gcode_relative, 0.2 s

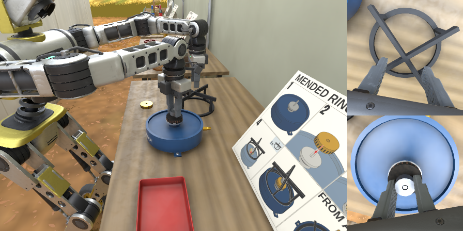R 511 21 104, 0 0 -100, 79 -61 0, 27. L 550 252 123, 0 0 -100, -30 95 0, 56. Base. Camera 644 -582 458, -19 84 -51, 98 22 -1

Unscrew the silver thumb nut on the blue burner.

T1 G91 G1 X0.5 Y0.2 Z0.1 A0.1 B0.2 C24.1 S0.8
